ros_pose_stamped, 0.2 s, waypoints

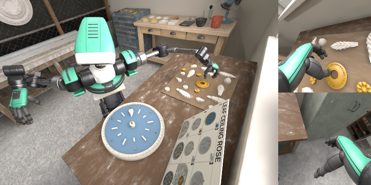R 284 -414 1021, -2 2 -100, 93 -36 -2, 96, tips 15 -12 123, 21 106 124, 4 107 126, -12 107 121, -28 104 102. L 464 679 888, -1 -2 -100, -40 -92 2, 42, tips 15 -18 124, 24 -75 125, 6 -75 125, -10 -40 66, -21 -39 60. Base. Camera 919 -79 1486, -68 28 -68, 46 88 -10
right_pose: {position: {x: 0.2845, y: -0.4140, z: 1.0206}, orientation: {x: -0.824, y: -0.567, z: 0.002, w: 0.011}}
right_gripper: {position: 0.0960}
right_thumb: {thumb_x: 0.0151, thumb_y: -0.0122, thumb_z: 0.1230}
right_index: {index_x: 0.0211, index_y: 0.1059, index_z: 0.1241}
right_middle: {middle_x: 0.0039, middle_y: 0.1067, middle_z: 0.1255}
right_ring: {ring_x: -0.0122, ring_y: 0.1069, ring_z: 0.1213}
right_little: {little_x: -0.0283, little_y: 0.1043, little_z: 0.1023}
left_pose: {position: {x: 0.4636, y: 0.6794, z: 0.8880}, orientation: {x: 0.979, y: -0.205, z: -0.001, w: 0.009}}
left_gripper: {position: 0.0416}
left_thumb: {thumb_x: 0.0147, thumb_y: -0.0183, thumb_z: 0.1242}
left_index: {index_x: 0.0236, index_y: -0.0749, index_z: 0.1254}
left_middle: {middle_x: 0.0059, middle_y: -0.0749, middle_z: 0.1249}
left_ring: {ring_x: -0.0097, ring_y: -0.0404, ring_z: 0.0661}
left_little: {little_x: -0.0214, little_y: -0.0393, little_z: 0.0599}
base: {forward: 0.0000, left: 0.0000, turn_left: 0.000}

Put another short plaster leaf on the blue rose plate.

right_pose: {position: {x: 0.2847, y: -0.4143, z: 1.0205}, orientation: {x: -0.824, y: -0.567, z: 0.002, w: 0.011}}
right_thumb: {thumb_x: 0.0149, thumb_y: -0.0120, thumb_z: 0.1231}
right_index: {index_x: 0.0211, index_y: 0.1056, index_z: 0.1243}
right_middle: {middle_x: 0.0039, middle_y: 0.1065, middle_z: 0.1255}
right_ring: {ring_x: -0.0121, ring_y: 0.1067, ring_z: 0.1213}
right_little: {little_x: -0.0283, little_y: 0.1037, little_z: 0.1027}
left_pose: {position: {x: 0.4493, y: 0.7127, z: 0.8876}, orientation: {x: 0.992, y: -0.124, z: -0.003, w: 0.005}}
left_gripper: {position: 0.0420}
left_thumb: {thumb_x: 0.0148, thumb_y: -0.0179, thumb_z: 0.1242}
left_index: {index_x: 0.0236, index_y: -0.0750, index_z: 0.1254}
left_middle: {middle_x: 0.0059, middle_y: -0.0750, middle_z: 0.1249}
left_ring: {ring_x: -0.0097, ring_y: -0.0404, ring_z: 0.0655}
left_little: {little_x: -0.0214, little_y: -0.0396, little_z: 0.0590}
base: {forward: -0.0001, left: 0.0001, turn_left: 0.000}
